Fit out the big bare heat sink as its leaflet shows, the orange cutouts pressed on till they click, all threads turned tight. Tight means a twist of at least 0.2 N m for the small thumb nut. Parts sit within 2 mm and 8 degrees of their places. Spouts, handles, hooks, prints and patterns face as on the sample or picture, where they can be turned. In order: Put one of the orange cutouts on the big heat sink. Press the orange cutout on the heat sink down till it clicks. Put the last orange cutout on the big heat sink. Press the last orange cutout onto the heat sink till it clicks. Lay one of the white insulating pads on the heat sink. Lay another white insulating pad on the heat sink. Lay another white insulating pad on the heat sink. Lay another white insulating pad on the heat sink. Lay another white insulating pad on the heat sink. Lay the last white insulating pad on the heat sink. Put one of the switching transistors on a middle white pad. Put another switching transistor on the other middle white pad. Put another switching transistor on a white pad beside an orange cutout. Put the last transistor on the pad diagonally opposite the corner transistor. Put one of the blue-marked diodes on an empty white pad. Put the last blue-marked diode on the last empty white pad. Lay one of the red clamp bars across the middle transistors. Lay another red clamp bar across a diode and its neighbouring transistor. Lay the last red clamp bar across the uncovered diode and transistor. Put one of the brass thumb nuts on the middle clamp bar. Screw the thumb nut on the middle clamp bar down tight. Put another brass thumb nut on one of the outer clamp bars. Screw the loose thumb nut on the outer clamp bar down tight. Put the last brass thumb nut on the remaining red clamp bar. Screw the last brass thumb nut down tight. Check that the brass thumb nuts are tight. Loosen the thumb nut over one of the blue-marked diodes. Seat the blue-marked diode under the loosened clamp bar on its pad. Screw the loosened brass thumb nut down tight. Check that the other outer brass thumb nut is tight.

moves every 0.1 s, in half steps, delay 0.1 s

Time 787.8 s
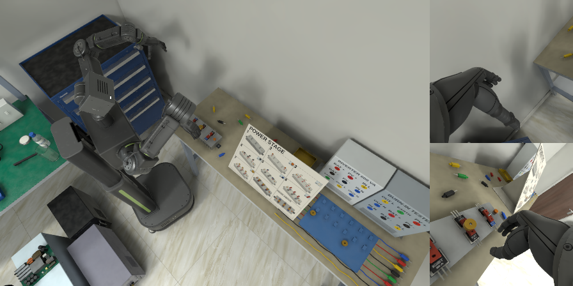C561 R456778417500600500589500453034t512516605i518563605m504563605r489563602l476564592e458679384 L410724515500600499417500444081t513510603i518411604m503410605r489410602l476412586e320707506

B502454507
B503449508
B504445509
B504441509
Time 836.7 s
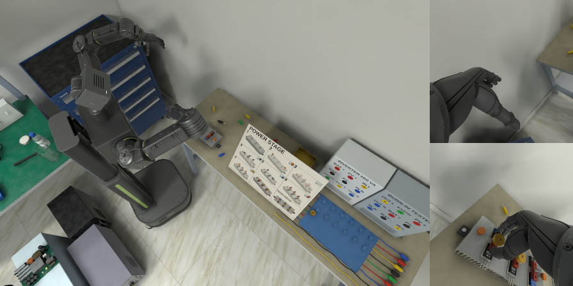C561 R450785445500600498566502575034t513516604i518562605m504563605r489563603l476565592e469697376 L406724523500600499416500446081t513510603i518411604m503410605r489410602l476412586e315707516

R501500496501370502500e509504436
R500498498503392503500e488464489
R504496501505418503500e478444522
R507494504504440501500e493482513
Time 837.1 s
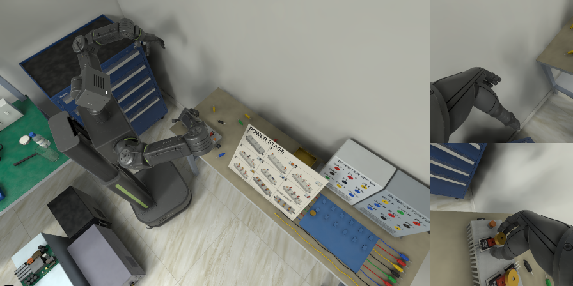C561 R450785443501600497503503600034t513516604i518562605m504563605r489563603l476565592e472699363 L406724523500600499416500446081t513510603i518411604m503410605r489410602l476412586e315707516

R505496503504450501500e517546479
R502498500502450500500
R501500496500430500500e532624460
R503500495500402500500
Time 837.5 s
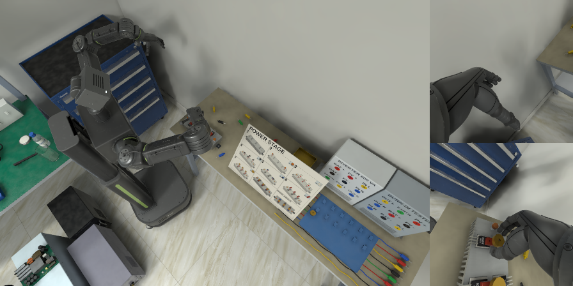C561 R450785445501600499467501594034t513516604i518562605m504563605r489563603l476565592e473702362 L405724523500600499416500446081t513510603i518411604m503410605r489410602l476412586e315707516

R501500496500378502500
R500498498501366502500t500501500m500499500r501498500l500501500e503580566
R496498499501388502500t500506500i499494500m500493500r501494500l500496500
R496498499501430502500t500511500i499489500m500489500l500490500
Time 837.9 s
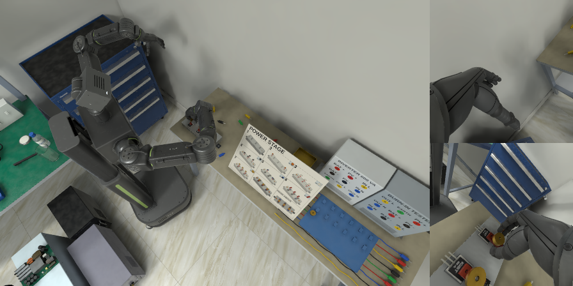C561 R451785444501600499422502562034t513516604i518562605m504563605r489563603l476565592e476721363 L406724523500600500416500446081t513510603i518411604m503410605r489410602l476412586e315707516

Rt500505499i500497499m500499499r500495500l500493499
Rt499500500i500499500m500498500l501500499
R501498496500528498500t500504499i500497499m500498499r500492500l501498500
R500500498500574498500t501512497i500492499m500494499l500493500e505478452
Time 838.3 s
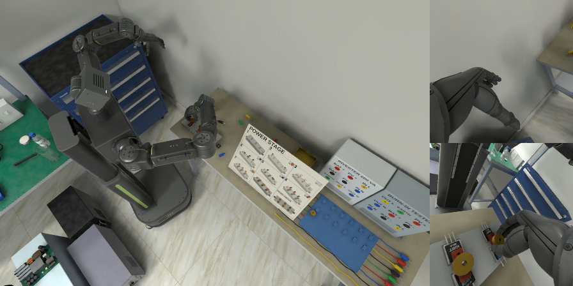C561 R451785444500600500403500526023t513522604i518557605m504557605r490556603l477558591e475723369 L406724523500600499416500446081t513510603i518411604m503410605r489410602l476412586e315707516

R499500498500612498500t501517495i500490497m500494498
R499500498500632498500t501517495i499489497m500493498e498424440
R499498498502624500500t501517495
R500498498504606501500
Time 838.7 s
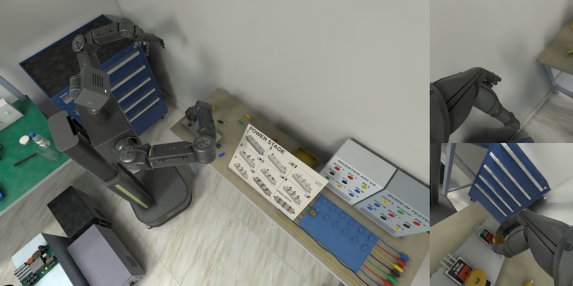C561 R451785444501600499429502571018t513524604i518555605m504555605r490549603l477551592e476717360 L406724523500600500416500446081t513510603i518411604m503410605r489410602l476412586e315706516

R499498498502586500500e480412514
R497500497500578502500e493470503
R497500497500592502500
R499500498502614500500
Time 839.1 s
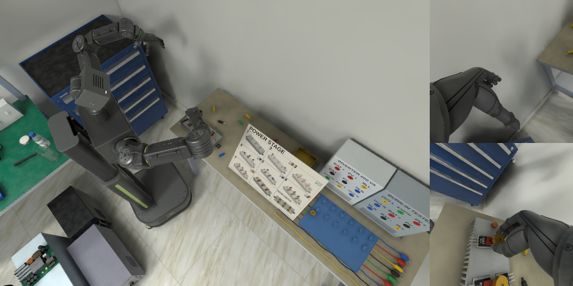C561 R450785444501600499478502598018t513525604i518555605m503555605r490549603l477551592e473703360 L405724523500600499416500446081t513510603i518411604m503410605r489410602l476412586e315707516

R500498498503632497500
R502498500503640497500e502546568
R500498500502640499500e486492610
R500500500500638498500e465438640
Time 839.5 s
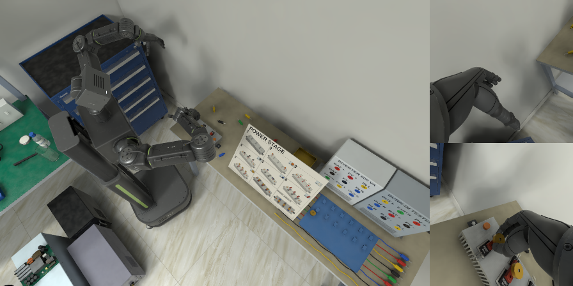C561 R450785444499600499546502589018t512525604i518555605m503556606r490549603l477551592e475714362 L406724523500600500416500446081t513510603i518411604m503410605r489410602l476412586e315707516

R500498498500638498500e441412653
R500498498499638496500e415404657
R501498496499640496500e405412640
R501498496499640498500e401432622
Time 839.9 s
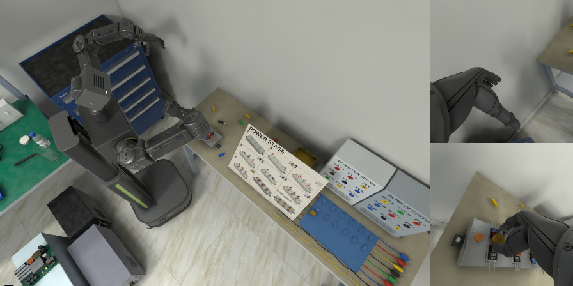C561 R450785445499600500596501528018t513525604i517555605m503556606r490549603l477551592e468702386 L406724523500600499416499446081t513510603i518411604m503410605r489410602l476412586e315707516

R501498496499640498500e411454598
R501498496498634500500e421474580
R501498496500608500500e443488556
R499498496500576500500t501513496i500491498m500495498e463496536
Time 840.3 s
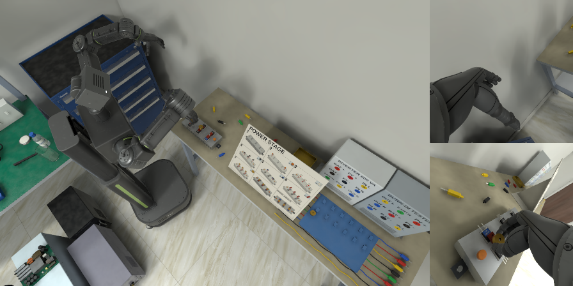C561 R451785445500600500586500449018t513525604i517555605m503555605r490549603l477551592e452693404 L406724523500600499416500446081t513510603i518411604m503410605r489410602l476412586e315707516

R499498496500544500500t500505498i500497499m500498499
Rt500499500i500501500m500501500
R499498498500508500500i499502500m500501500r500502500l500502500
Rt500499500i500502500m500502500r500503500l500503500
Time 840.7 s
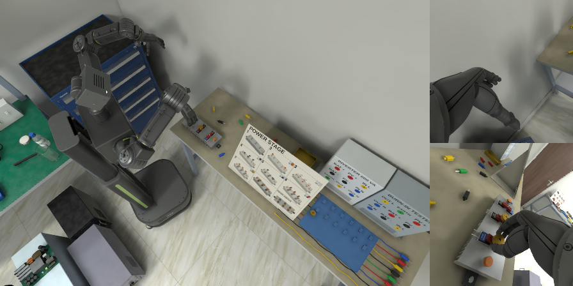C561 R451785445500600500563500422020t513523604i518555605m503556606r490549603l477551592e448692408 L406724523500600500416500446081t513510603i518411604m503410605r489410602l476412586e315707516

Rt500499500i500503500m500503500r500503500l500503500
Rt500495500i500505500m500505500r500506500l500506500
Rt500494500i500506500m500505500r500510500l500510500
Ri500503500r500510500l500510500
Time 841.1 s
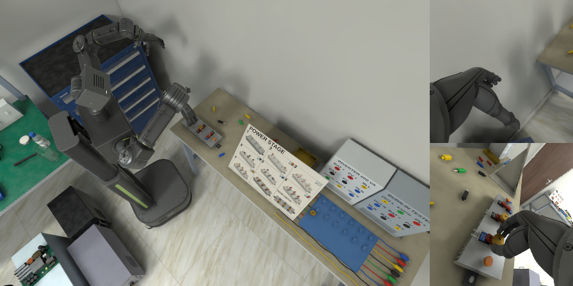C561 R451785445500600500562500422026t513521604i518559605m503559606r490553603l476555592e448692409 L406724523500600499416500446081t513510603i518411604m503410605r489410602l476412586e315707516

hold
hold
hold
hold
R499500496500486500500
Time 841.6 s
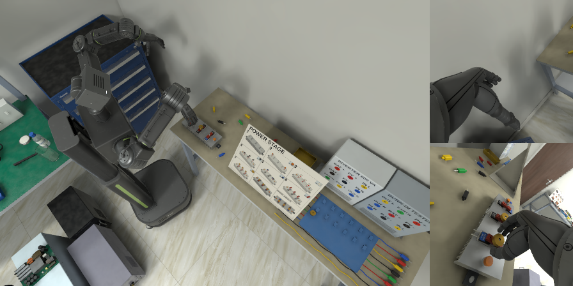C561 R451785445500600500563500422034t513516604i518562606m503563606r490563603l476565592e448692409 L406724523500600499416500446081t513510603i518411604m503410605r489410602l476412586e315707516

R499500496500466500500e511500490
R499500496500430500500e529504472
R499500498502396500500e543504457
R499500498502374500500
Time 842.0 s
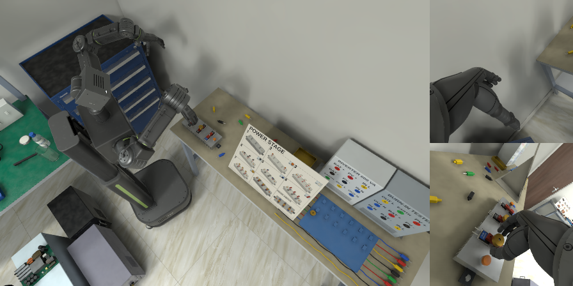C561 R451785445500600499575499434034t513516604i518562606m503563606r490563603l476565592e449692407 L406724523500600499416500446081t513510603i518411604m503410605r489410602l476412586e315707516

R499498498502364500500e537482439
R497498497500364500500e542484428
R495498497500362500500e567514401
R497498495500364500500e578532381
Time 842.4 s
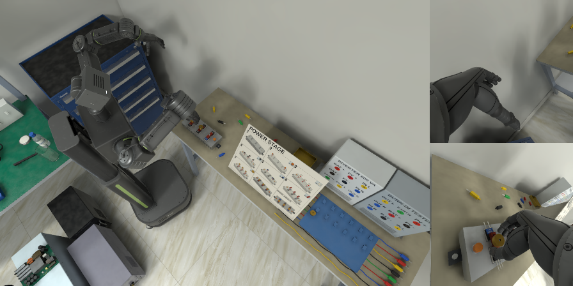C561 R451785445500600500600500494034t513516604i518562606m503563606r490563603l476565592e456690397 L406724523500600499416500446081t513510603i518411604m503410605r489410602l476412586e315707516

R499498496502364500500e585558360
R501500494502364500500e572562355
R501500494502364500500e553558365
R501500494500364502500e530540392
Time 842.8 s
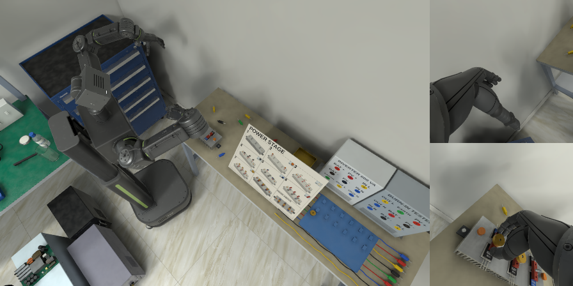C561 R450785445500600499574501568034t513516604i518562606m503563606r490563603l476565592e469697376 L406724523500600499416500446081t513510603i518411604m503410605r489410602l476412586e315707516

R499500494501368502500e509506434
R500498498503392503500
R504496501505422503500e475440527
R507496504504444501500
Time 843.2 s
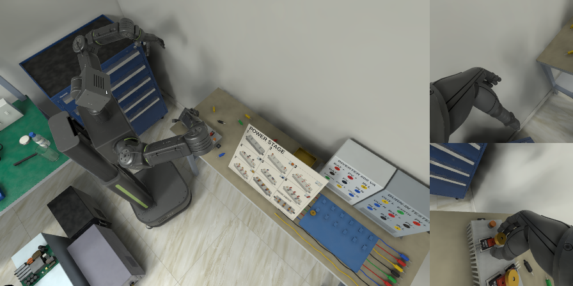C561 R450785443500600498495502600034t513516604i518562606m503562605r490563603l476565592e472699363 L406724523500600500416500446081t513510603i518411604m503410605r489410602l476412586e315707516

R505496503502454499500
R502498500502454499500
R501498496502446500500e537618449
R501500494500420500500
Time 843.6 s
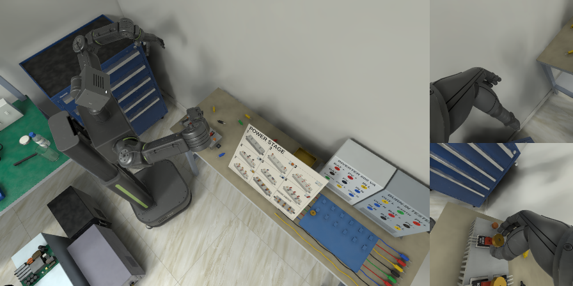C561 R451785445501600499469501595034t513516604i518562606m503563606r490563603l476565592e472699363 L405724523500600499416500446081t513510603i518411604m503410605r489410602l476412586e315707516

R501500496500392500500
R500498498500370502500
R498498500501372502500t500503500i500496500m500496500r500496500l500496500e499566574
R498498500501408502500t500509500i500490500m500490500r500490500l500490500
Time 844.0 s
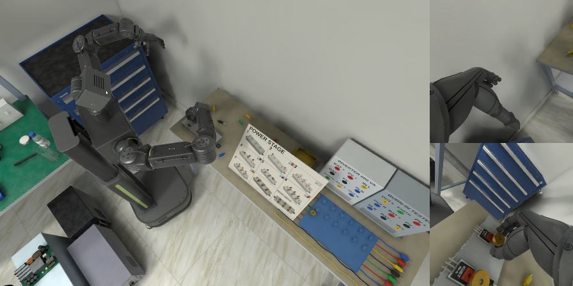C561 R451785444501600499422502562034t513516604i518562606m503563606r490563603l476565592e476719362 L406724523500600500416500446081t513510603i518411604m503410605r489410602l476412586e315707516

R499498498502450500500t500503500i500498500m500499500r500494500l500493500
R499500496500484500500t501509499i500496499m500498499r500494499l501494500
R499498496500508500500t501514496i500493497m500498498
R499500496500552500500t502520494i499489497m500493498r500496500l500497500e504484466 Le502500500
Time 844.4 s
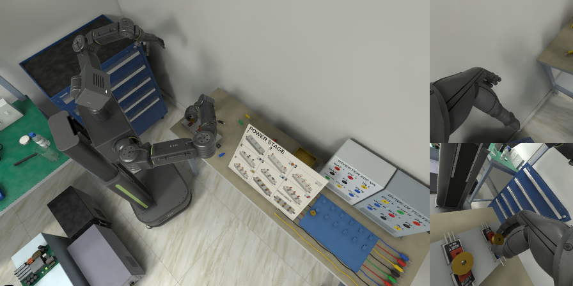C561 R451785444500600500403500526024t513521604i518557606m503558606r490555603l476557592e475723369 L406724523500600499416500446081t513510603i518411604m503410605r489410602l476412586e315707516

R499500498500594498500t502517494l500498500
R499500498500624498500i499490497m500496499
R499498498500630498500t503516495i500489497l500499500e493412451
R498498500502614500500i500488497
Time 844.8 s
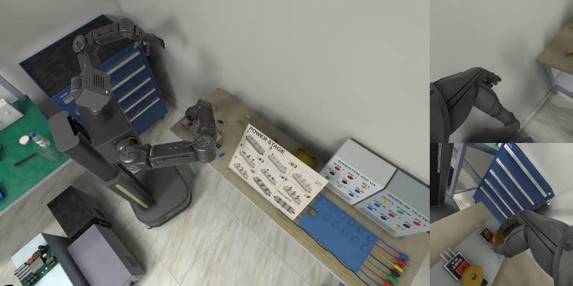C561 R451785444501600499417501556018t512525604i518556605m503555605r490551602l477553592e476719361 L406724523500600499416500446081t513510603i518411604m503410605r489410602l476412586e315707516

R498498500501594502500e477390517
R495498497501578502500e485436513
R493500496500580502500e502508492
R495502497500598500500e514568483
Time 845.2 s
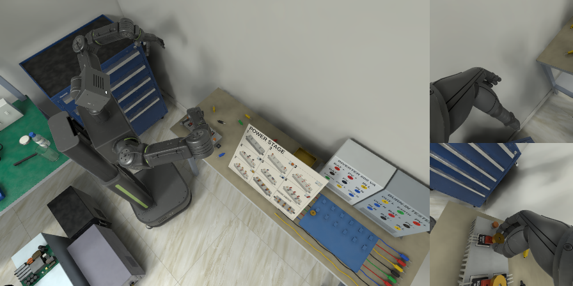C561 R451785444501600499473501596017t512525604i519556605m503555604r490551602l477553592e473702361 L406724523500600499416500446081t513510603i518411604m503410605r489410602l476412586e315707516

R500500500502622499500
R502498500504636499500t507515495m501495499e509568539
R500498502504642499500e499524584
R500498502502640499500e479470624
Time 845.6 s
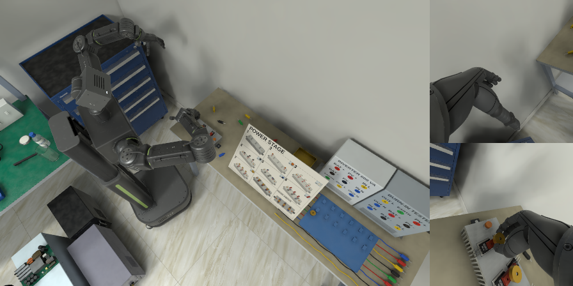C561 R450785444500600499534501594017t510526603i519556605m503556605r490551602l477553592e475713360 L406724523500600500416500446081t513510603i518411604m503410605r489410602l476412586e315707516

R500500502500640498500e453430653
R500498500499640498500e429408660
R502498500497640497500t506516495e410408653
R502498499497640497500e402422635
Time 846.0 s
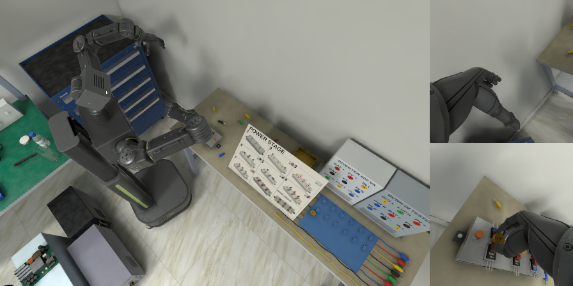C561 R450785445498600501592501540017t511525604i519556605m503555605r490551602l477553592e470704382 L406724523500600500416500446081t513510603i518411604m503410605r489410602l476412586e315707516

R502498499497640497500e405444613
R502498499499640498500e414466593
R500498498498628500500e431482572
R500498500500598500500e451492550
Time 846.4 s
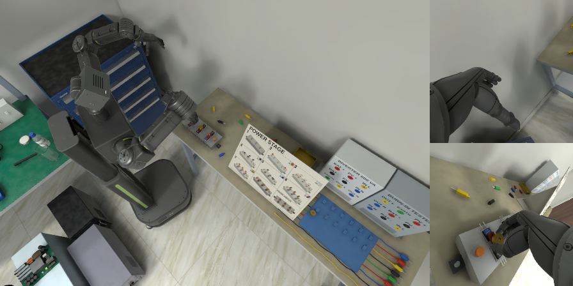C561 R451785445500600500592500461018t513524604i519555605m503554605r490551602l477553592e454693402 L405724523500600500416500446081t513510603i518411604m503410605r489410602l476412586e315707516

R500498500500564500500t503511497i499494498m500499499
R500498498500536500500t501502500i500499500m500499500e484502517
Rt501499500i500501500m500501500r500501500l500501500
Rt501499500i500502500m500501500r500502500l500502500
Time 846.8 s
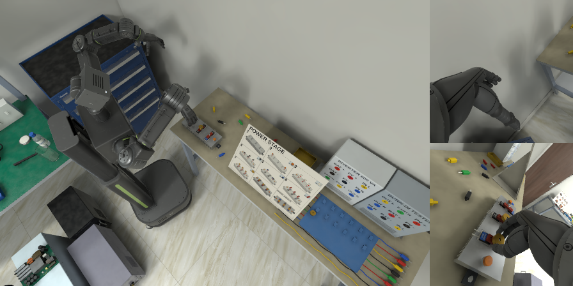C561 R451785445501600501566500425018t512524604i518555605m503555605r490551602l477553592e448692408 L406724523500600499416500446081t513510603i518411604m503410605r489410602l476412586e315707516

Rt502499500i500502500m500502500r500503500l500503500
R497500497t502499500i500503500m500503500r500503500l500503500
Rt501494500i500505500m500506500r500509500l500509500
Rr500509500l500509500
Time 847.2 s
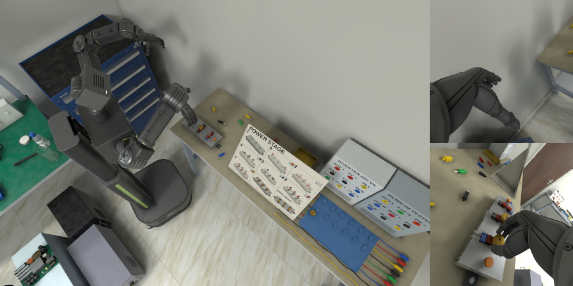C561 R451785445501600500563500422024t512521605i519558605m503557605r490554602l477556592e447692408 L406724523500600499416500446081t513510603i518411604m503410605r489410602l476412586e315707516

Rt500496500i499503500m500504500
Rt500499500i499501500m500501500r500502500l500502500
Ri499501500m500501500r500501500l500501500
Ri500501500
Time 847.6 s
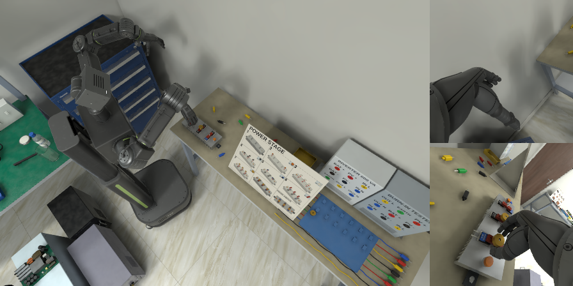C561 R451785445500600500563500422034t512516604i518563605m503563605r490563602l477564592e447692409 L406724523500600499416500446081t513510603i518411604m503410605r489410602l476412586e315707516

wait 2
R499500498500486500500e505504497
R500500498500466500500e513506491
R499502498500430502500e531508474
R499500498500398500500e541504458
R499500498500374500500
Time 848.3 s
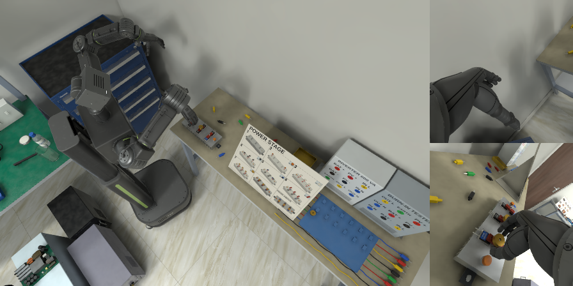C561 R451785445500600500575500434034t512516604i518563605m503563605r490563602l477565592e449692407 L406724523500600499416500446081t513510603i518411604m503410605r489410602l476412586e315707516

R496498499502366500500
R496498499502364500500e541484430
R495498497500364502500e568514403
R497498495500364500500e579534383
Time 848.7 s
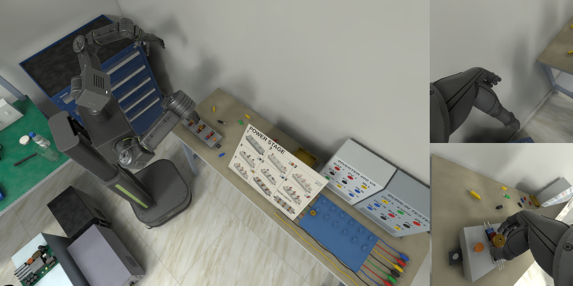C561 R451785445500600500600500504034t512516604i518563605m503563605r490563602l477565592e456690397 L406724523500600499416500446081t513510603i518411604m503410605r489410602l476412586e315707516

R497500495502364500500e584556362
R499500494502364500500e572562355
R499500494502364500500e553558365
R502500492502366500500e533544387
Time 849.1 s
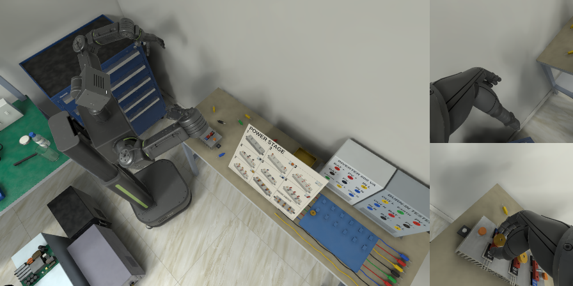C561 R450785445500600499567501574034t512516604i518563605m503563605r490563602l477565592e469697377 L406724523500600499416500446081t513510603i518411604m503410605r489410602l476412586e315707516

R501500494501370502500e509504434
R503498497503392503500e489466485
R504496501503420503500e478444524
R505496503504444501500e487468521
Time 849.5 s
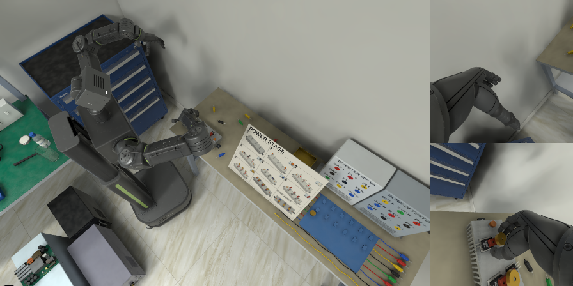C561 R450786443500600498497502600034t512516604i518563605m503562604r490563602l477565592e472699363 L406724522500600500416500446081t513510603i518411604m503410605r489410602l476412586e315707516

R505496503502452499500
R502498500502454500500
R501500496500444500500e534614453
R501500494500416502500
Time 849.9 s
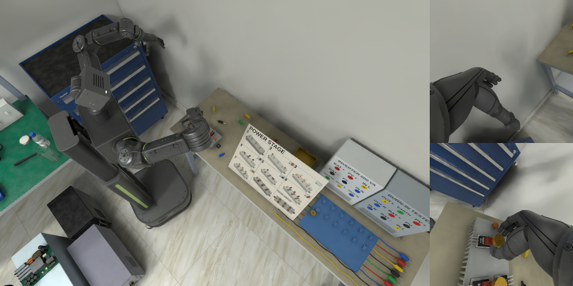C561 R450785445501600499466501594034t512516604i518563605m503563605r490563602l477565592e472699363 L406724523500600499416500446081t513510603i518411604m503410605r489410602l476412586e315707516

R501500494501402502500t500504500i500496500m500497500r500496500l500496500
R499496496501420502500t500510500i500491500m500491500r500490500l500490500
Rt500503500i500499500m501500500r500495500l500495500
Rt501513497i500494498m500497499r500495500l500495500
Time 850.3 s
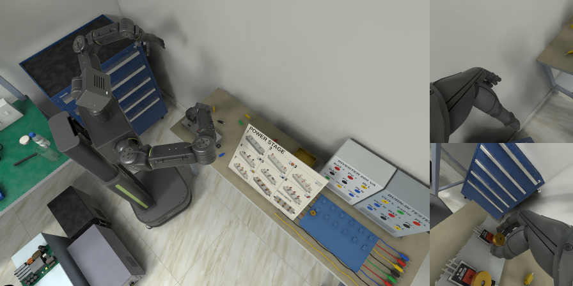C561 R451785444500600499426500568027t513520605i518559605m503559605r490559603l476560592e476719360 L406724523500600500416500446081t513510603i518411604m503410605r489410602l476412586e315707516

R499500498t502523491i499489496m500495498
R500500498500502500500t504534484i499481494m500489497r500497500l500497500
R498500500500514500500
R498500500500548498500r500498500e498466483
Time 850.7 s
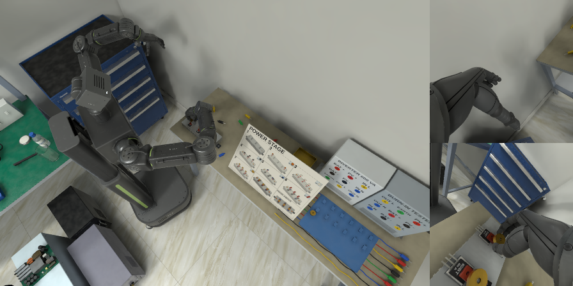C561 R451785444500600500422500563017t513526603i518555604m503557604r490554603l476555592e476720361 L406724522500600500416500446081t513510603i518411604m503410605r489410602l476412586e315707516

R498500501500580498500i499482494m501490497l501499500
R498500501500592498500
R498500501502588500500
R496500499500580500500e486436515
